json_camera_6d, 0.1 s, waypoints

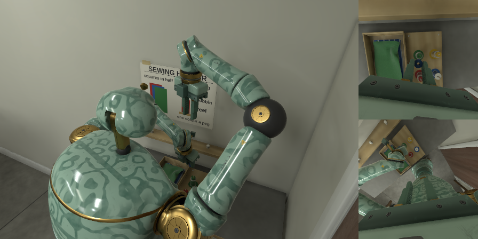R 35 -21 774, 0 85 53, 63 41 -65, 30. L 54 216 1116, 21 66 72, 75 37 -55, 20. Base. Camera 1749, 1 -85 -53
{"right": {"position": [0.035, -0.021, 0.774], "rotation": [0.774, -0.336, 0.537, 0.633, 0.414, -0.654], "gripper": 0.030}, "left": {"position": [0.054, 0.216, 1.116], "rotation": [0.628, -0.659, 0.413, 0.748, 0.366, -0.553], "gripper": 0.020}, "base": [0.000, 0.000, 0.000]}

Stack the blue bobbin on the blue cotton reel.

{"right": {"position": [0.036, -0.020, 0.774], "rotation": [0.784, -0.332, 0.525, 0.621, 0.421, -0.661], "gripper": 0.030}, "left": {"position": [0.096, 0.303, 1.059], "rotation": [0.719, -0.610, 0.334, 0.649, 0.416, -0.637], "gripper": 0.016}, "base": [0.000, 0.000, 0.000]}
